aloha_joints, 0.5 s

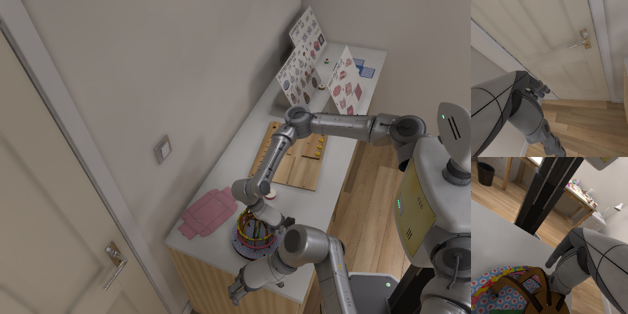R joints 68 42 -73 97 114 -83 -90, 528 -100 130, 1 -2 -100, -90 44 -1, 6, tips 16 35 134, 17 67 135, 6 47 79, -11 43 71. L joints 70 72 -50 137 65 -101 92, 569 250 414, 0 0 -100, -96 -29 0, 104, tips 9 10 133, 25 -112 135, 6 -113 135, -11 -113 131. Torso joints 802. Base. Camera 531 625 1310, 11 -68 -73, -99 -8 -7
[1.227, 1.256, -0.875, 2.391, 1.137, -1.754, 1.611, 1.00, 0.009, 0.010, 0.133, 0.025, -0.112, 0.135, 0.006, -0.113, 0.135, -0.011, -0.113, 0.131, 1.185, 0.728, -1.273, 1.694, 1.981, -1.446, -1.573, 0.06, 0.016, 0.035, 0.134, 0.017, 0.067, 0.135, 0.006, 0.047, 0.079, -0.011, 0.043, 0.071, 0.802, 0.000, 0.000, 0.000]

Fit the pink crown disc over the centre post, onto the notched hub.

[1.226, 1.255, -0.876, 2.391, 1.136, -1.754, 1.611, 1.00, 0.009, 0.010, 0.133, 0.025, -0.112, 0.135, 0.006, -0.113, 0.135, -0.011, -0.113, 0.131, 1.228, 0.770, -1.240, 1.845, 2.025, -1.432, -1.443, 0.06, 0.016, 0.035, 0.134, 0.017, 0.067, 0.135, 0.006, 0.047, 0.080, -0.011, 0.044, 0.071, 0.802, 0.000, 0.000, 0.000]
